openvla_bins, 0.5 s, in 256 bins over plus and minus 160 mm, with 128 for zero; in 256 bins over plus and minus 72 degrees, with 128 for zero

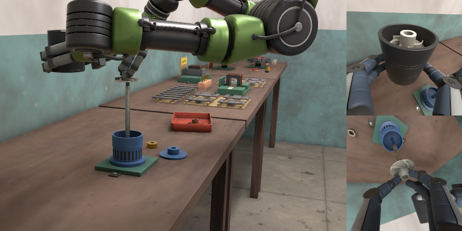R -111 -110 981, -43 89 -15, 31 -1 -95, 10, tips 0 -14 145, 12 17 147, -12 10 145. L -223 -114 882, -63 16 76, 75 -13 65, 69, tips 0 43 145, 12 -43 146, -12 -43 146. Base. Camera 357, 2 -97 -23

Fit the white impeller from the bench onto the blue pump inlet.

127 148 133 128 128 128 0 128 128 128 128 128 128 128 128 128 128 128 128 128 128 128 110 128 128 128 128 128 128 128 128 128 128 128 128
